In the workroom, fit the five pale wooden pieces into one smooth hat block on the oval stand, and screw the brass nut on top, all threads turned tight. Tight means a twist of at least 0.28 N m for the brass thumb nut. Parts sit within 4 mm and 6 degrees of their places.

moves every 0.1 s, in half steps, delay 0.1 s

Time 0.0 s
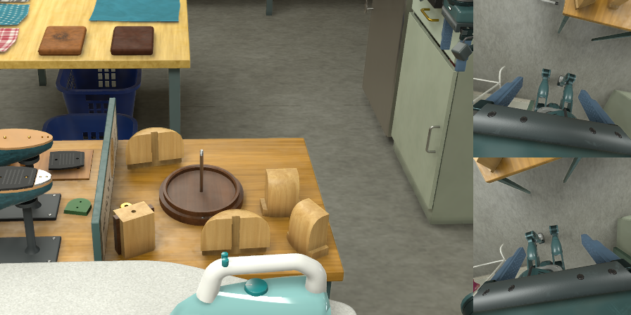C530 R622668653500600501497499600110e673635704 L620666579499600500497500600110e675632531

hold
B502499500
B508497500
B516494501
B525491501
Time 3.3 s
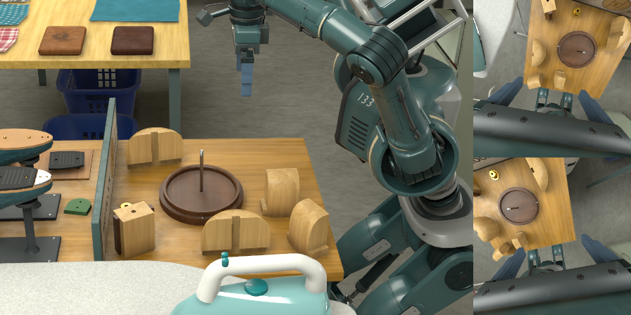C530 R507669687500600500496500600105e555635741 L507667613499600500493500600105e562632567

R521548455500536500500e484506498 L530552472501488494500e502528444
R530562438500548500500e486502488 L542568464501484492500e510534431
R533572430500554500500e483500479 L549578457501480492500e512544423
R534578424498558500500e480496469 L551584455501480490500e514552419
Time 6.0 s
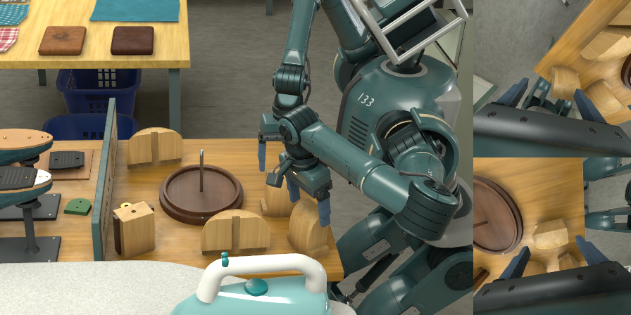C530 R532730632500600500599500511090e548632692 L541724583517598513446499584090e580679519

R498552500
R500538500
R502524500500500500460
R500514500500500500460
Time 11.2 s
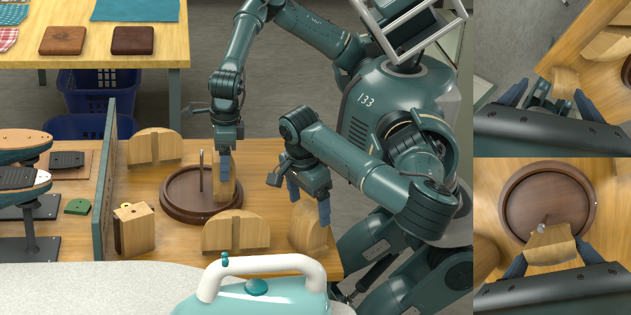C530 R497738644499600500493499600083e520658712 L541724583517598513446499584090e580679519

R500470500 L498506526
R500446500 L498512542
R497434504 L497512548
R493434507 L498510542
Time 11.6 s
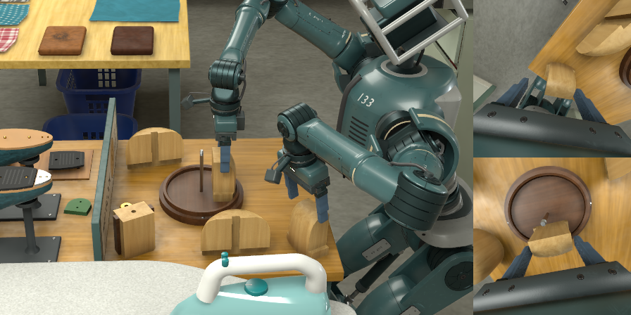C530 R497730644499600500493500600083e521656713 L541726590517598512446499584090e576675521

R479454521500498500500e512486516 L498508530
R457474542500494500500e504500529 L497504518
R440492562500492500492e496514540 L499502508
R428502576500490500500e493522544
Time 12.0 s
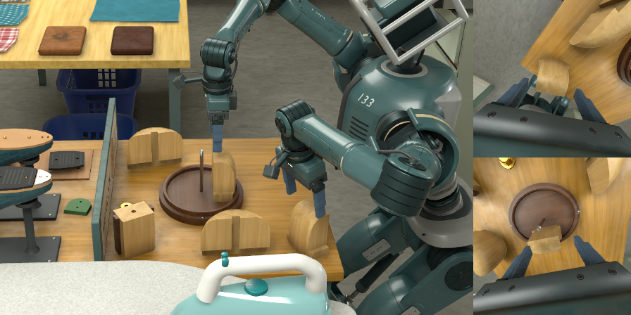C530 R491721651499600500490500599083e524654717 L540727595517598512446499584090e570671524

R426508578500490500500e492526539
R423510579500490500500e491528535
R426512578500490500500
R423514579502490500500
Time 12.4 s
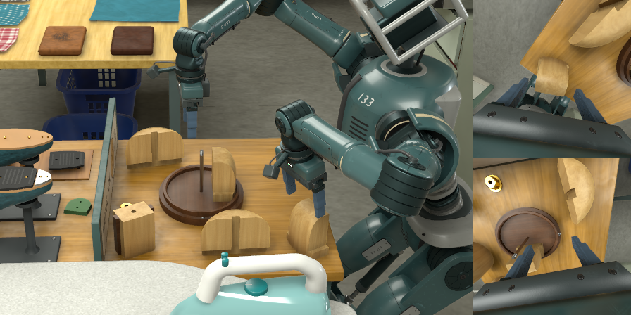C530 R475722667500600499483501598075e522659726 L540727595517598513446499584090e570671524

R424514578502490500500 L500500500
R426514578500490500500
R435512569500490500500
R450510553502492502500
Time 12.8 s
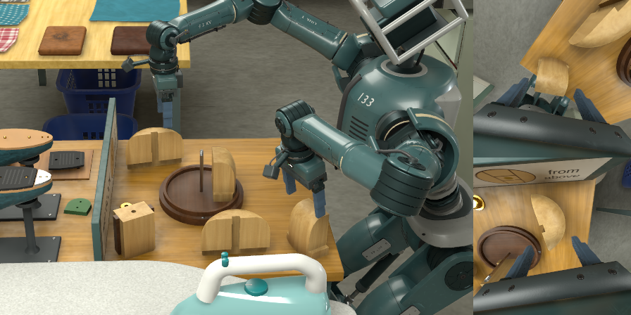C530 R459725684501600499475501597075e519667730 L540727595517598513446499584090e570671524

R467506531
R483502516500498500500
R491500509
hold
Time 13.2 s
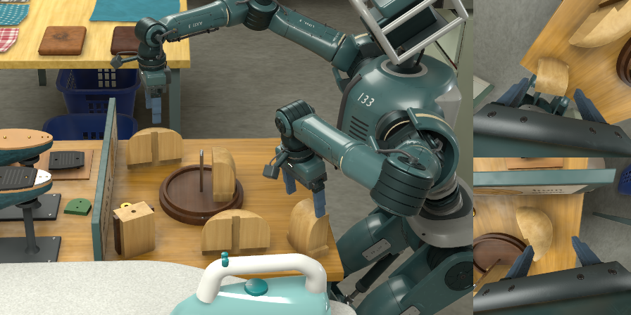C530 R453726690500600499472501596075e517670729 L540727595517598513446499584090e570671524

hold
hold
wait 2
L502506500
L502516502500500498500
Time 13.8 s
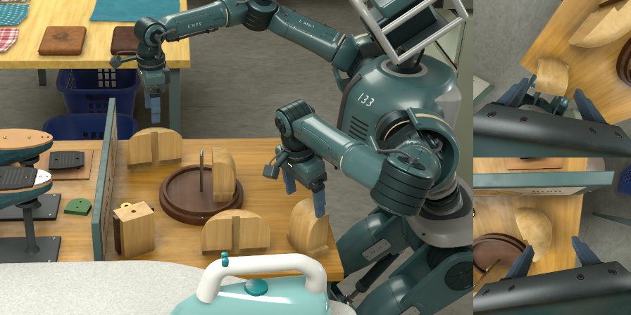C530 R452726690500600499472501596075e517671729 L540727595517598512446499584090e570671524

L506532503
L507548505e491504503
L509552505e489506504
L509548505e488516500
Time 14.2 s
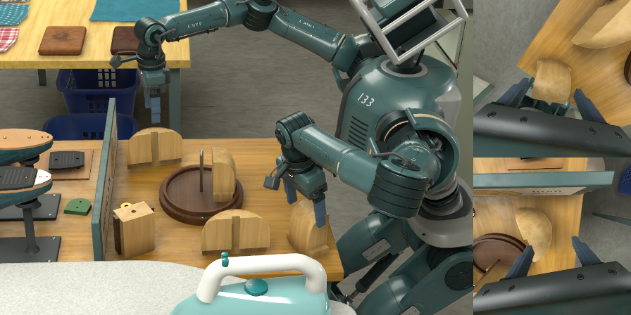C530 R452726690500600499472501596075e517671729 L541734596518597513446499584090e569672524

L507536505e486524500
L506524503500500500460e490520499
L502514500500500500460e494512501
L500506500500500500460
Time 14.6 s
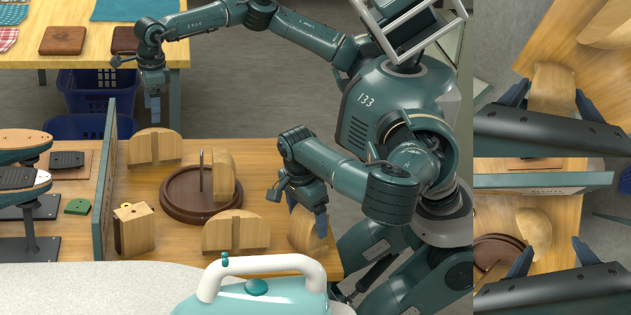C530 R452726690500600499472501596075e517671729 L543742597519598512446500584089e566676524

L500502500500500500460
L500500500500500500460
L500500500500500500490
L500500500500500500490
L500500500500500500490
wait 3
L498494502
L495486503
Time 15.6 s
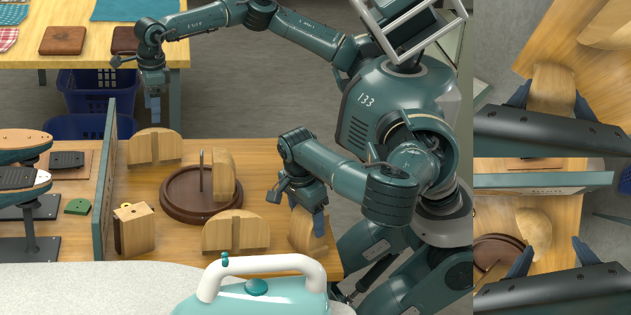C530 R452726690500600499472501596075e517671729 L543743597519597512446500584071e566676524

L489470508
L480460515500502500500
L459456528500506500500
L439460541500508500500
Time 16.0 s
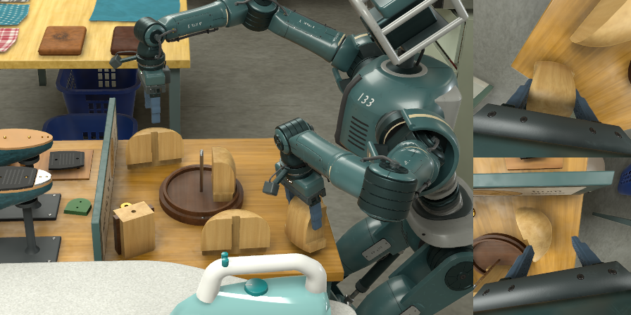C530 R452726690500600500472501596075e517671729 L540737599519598512447500585071e564673526

L426472551500508500500
L415482556500508500500e425468570
L409488555500508500500e429476570
L407490551500508502500e435488569
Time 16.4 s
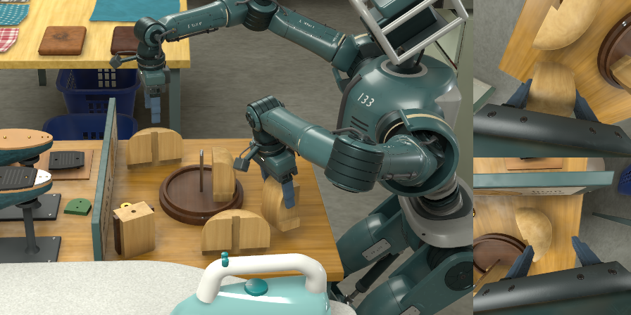C530 R452726690500600500472501596075e517671729 L528731608520597511451500587071e550666538

L403492540502510502500e440502564
L397494529502512502500e446508561
L394498518500514500500e450512561
L395500514500514500500e452518564
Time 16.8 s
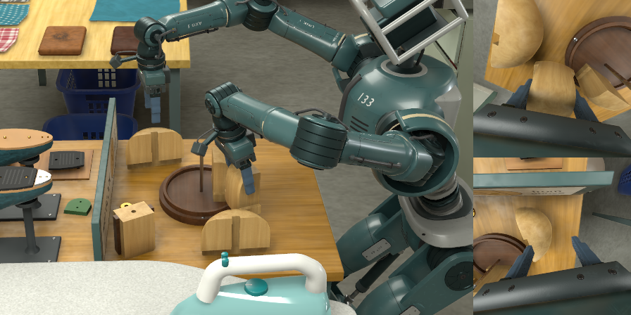C530 R452726690500600500472500596075e517671729 L504729618520597510459500591071e536665552

L395500523500516502500e451522573
L404500536500518502500e453524586
L415498554500520502500e455524600
L429498566500522502500e461526609
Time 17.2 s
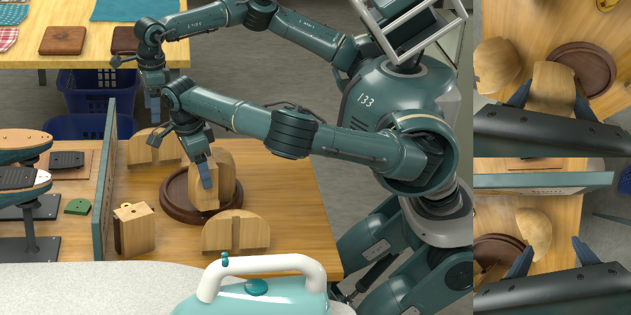C530 R452726690500600500472500596075e517671729 L483729624522597507470500595071e526670568

L453500572500524502500e472524605
L473502569500524500500e486520591
L488502551500518500500
L495502534500512502500
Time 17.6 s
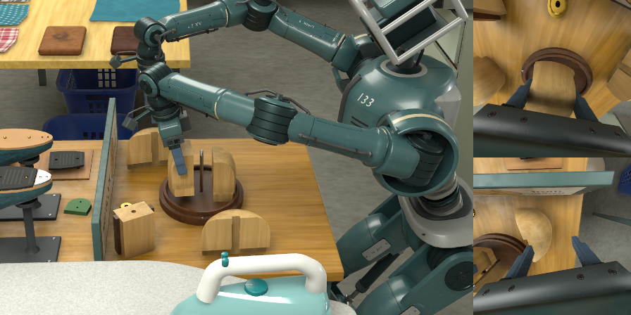C530 R452726690500600500472501596075e517671729 L472729639522597504487500599071e520675590

L497500518500506502500
L499500508500504500500
L500500502
hold
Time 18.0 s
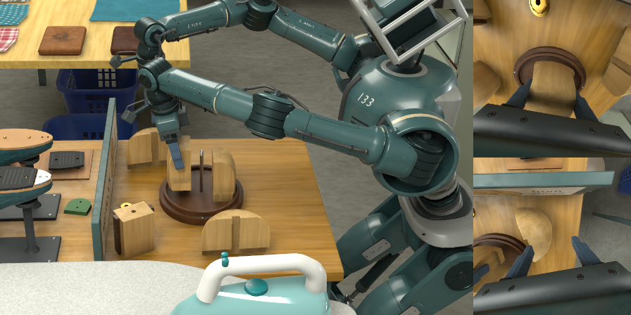C530 R452726690500600499472501596075e517671729 L472730643522598502493500600071e519677596

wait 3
L500502500
L500510500
L500520500
L500528498
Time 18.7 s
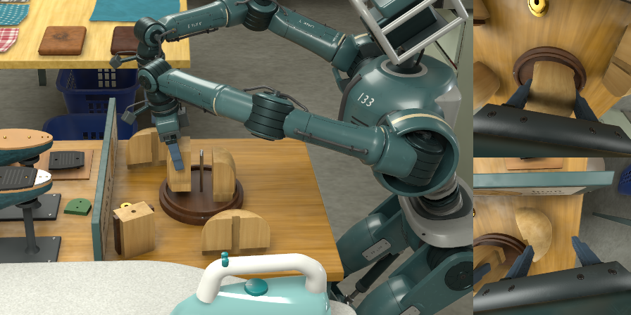C530 R452726690500600499472501596075e517671729 L472731644522597502493500600071e519677596

L500528498
L500524500
L500514500
L500508500
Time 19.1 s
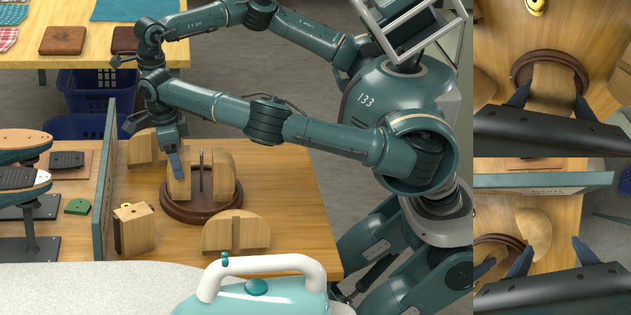C530 R452726690500600499472501596075e517671729 L472736643522597502493500600071e518680595

hold
hold
hold
L500500500500500500512
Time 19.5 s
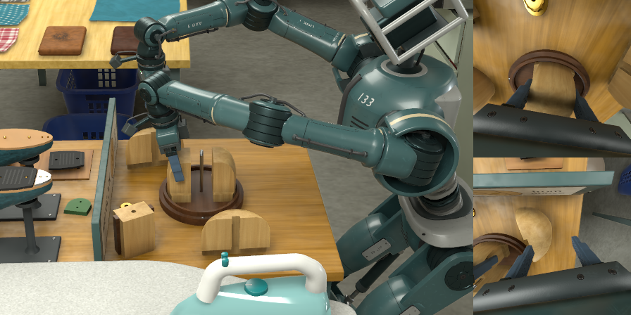C530 R452726690500600499472501596075e517671729 L472738643522597502493499600071e518680595

hold
hold
hold
L500498500
L500492500
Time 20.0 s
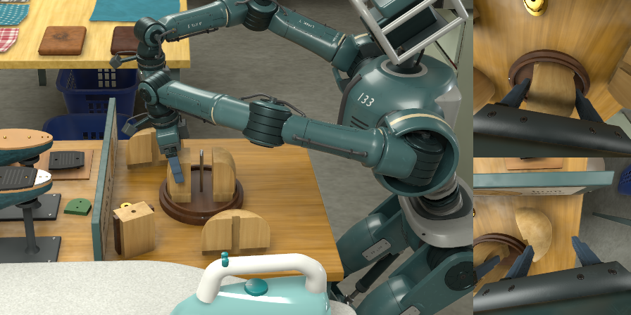C530 R452726690500600499472501596075e517671729 L472738643522597502493499600083e518680595

L500474500
L502450502
R501500496 L502436500
R501500492 L503436496500500502500
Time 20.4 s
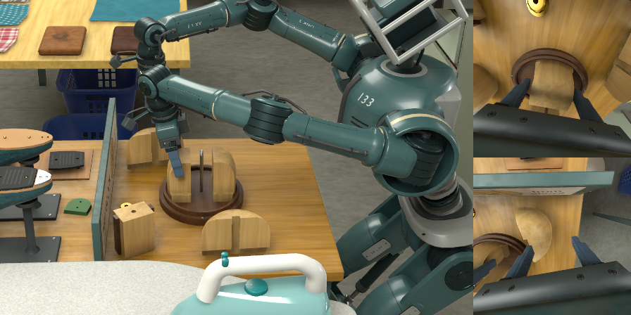C530 R452726690500600499472501596075e517671729 L472734643522597502493499600083e519678596

R500500484 L511450481499498504500
R502500476 L524472459499498508500
R502500472e497492479 L538490437499498510492e523460402
R502500474 L548502422499498510500e533462390
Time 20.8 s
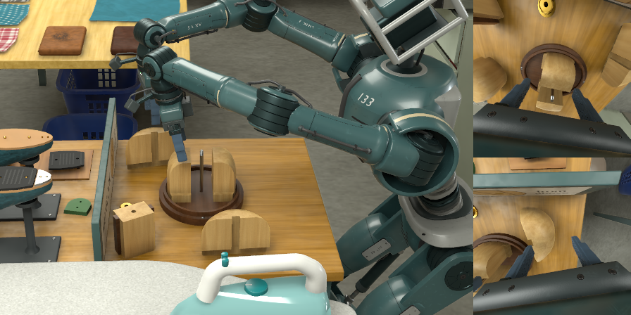C530 R452726687500600499472501596075e517671727 L474722639519598502492500600083e521671589

R501498482 L555508415499496510500
R500500490 L557510414500496510500
R501500494 L557510414499498510500
L557510414499498510500
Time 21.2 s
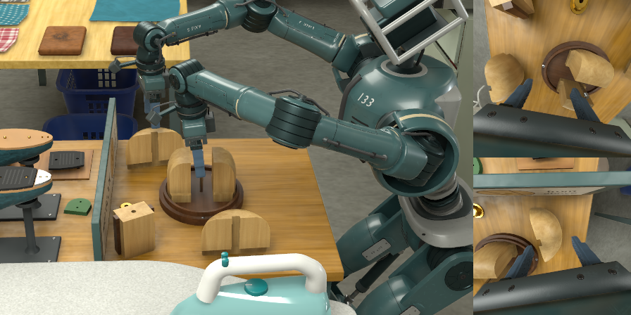C530 R453726683500600500472500596075e516670724 L485723622510599501490500599075e529665565

L557510416499498510500e564496411
L555510415499496508500e569502415
L547510428499498508500e561508432
L536508447497498506500
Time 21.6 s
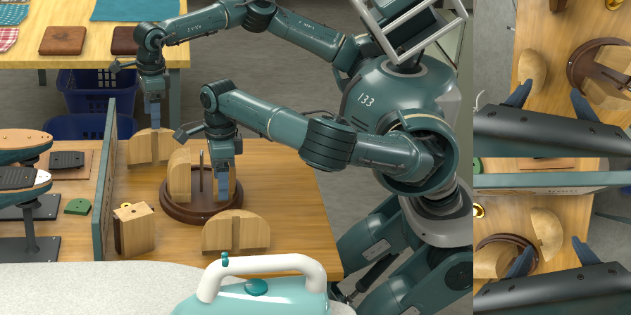C530 R453726683500600499472501596075e516670724 L497725603502600501487499599075e543664545

L523504467
L511502481
L505500491500500500500
L503500496
